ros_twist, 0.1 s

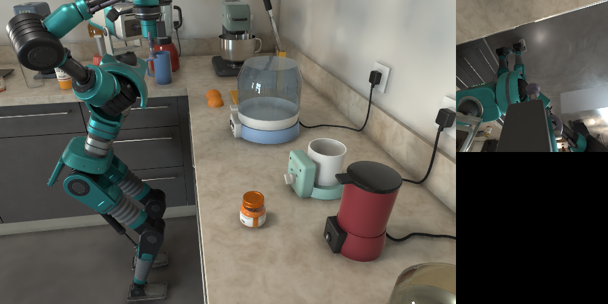R 196 -275 313, 0 0 -100, 0 -100 0, 40. Camera 276 -1153 530, 12 85 -51, 99 -14 -1

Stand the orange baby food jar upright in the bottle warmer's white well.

twist: {linear: {x: 0.076, y: -0.131, z: -0.061}, angular: {x: -0.02, y: -0.08, z: -0.44}}
gripper: {position: 0.040}
